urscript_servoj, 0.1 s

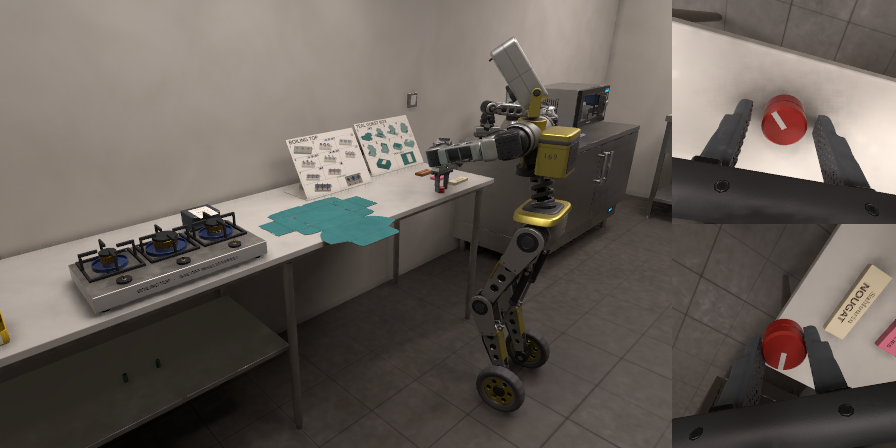R joints 94 77 -83 127 -83 98 -74, 330 -301 169, 0 0 -100, 83 56 0, 35. L joints 74 -2 -87 70 73 -88 63, 440 -79 22, 0 0 -100, 16 99 0, 54. Torso joints 435. Base. Camera -501 1872 702, 59 -72 -37, -78 -62 -3
servoj([1.6362, 1.3490, -1.4506, 2.2243, -1.4476, 1.7085, -1.2865]) # right
rq_move(175) # right
servoj([1.2836, -0.0432, -1.5132, 1.2253, 1.2750, -1.5394, 1.1025]) # left
rq_move(130) # left
set_torso([0.435])
set_base([0.000, 0.000, 0.0000])

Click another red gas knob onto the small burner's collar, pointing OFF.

rq_move(255) # right
rq_move(197) # left
set_base([0.000, 0.000, -0.0002])
